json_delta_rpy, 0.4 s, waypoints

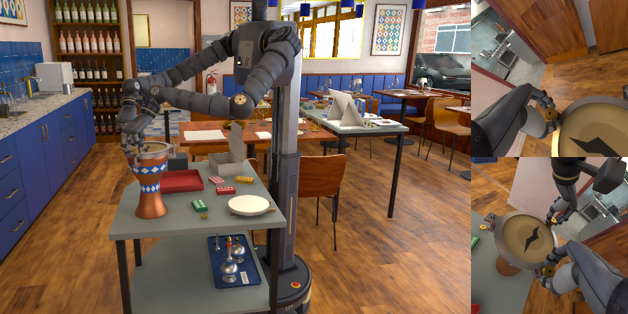R 620 -43 296, 0 -1 -100, 44 90 -1, 20, tips 16 29 124, 24 64 125, 7 65 125, -10 41 58, -22 41 52. L 652 132 296, 0 -1 -100, -95 -31 0, 21, tips 14 -29 124, 24 -64 125, 6 -65 125, -10 -41 57, -22 -40 52. Base. Camera 922 1419 666, -45 -84 -30, -88 47 0

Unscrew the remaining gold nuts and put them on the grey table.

{"right": {"position": {"x": 1.8, "y": 0.0, "z": -0.5}, "rotation": {"roll": 0.8, "pitch": -0.3, "yaw": 26.8}, "grip": 0.24, "thumb": {"thumb_x": 0.9, "thumb_y": -2.0, "thumb_z": 0.3}, "index": {"index_x": 0.4, "index_y": 1.9, "index_z": 0.0}, "middle": {"middle_x": 0.0, "middle_y": 2.1, "middle_z": 0.3}, "ring": {"ring_x": -0.1, "ring_y": 0.1, "ring_z": -0.1}, "little": {"little_x": 0.0, "little_y": -1.0, "little_z": 0.0}}, "left": {"position": {"x": 1.3, "y": -0.3, "z": 0.7}, "rotation": {"roll": 0.5, "pitch": 0.0, "yaw": 26.4}, "grip": 0.24, "thumb": {"thumb_x": -0.2, "thumb_y": 0.7, "thumb_z": -0.8}, "index": {"index_x": -0.2, "index_y": -3.0, "index_z": 0.1}, "middle": {"middle_x": 0.0, "middle_y": -3.2, "middle_z": 0.2}, "ring": {"ring_x": 0.0, "ring_y": 0.0, "ring_z": 1.0}, "little": {"little_x": 0.4, "little_y": -0.1, "little_z": 0.0}}, "base": {"forward": 0.1, "left": 0.0, "turn_left": 0.0}}
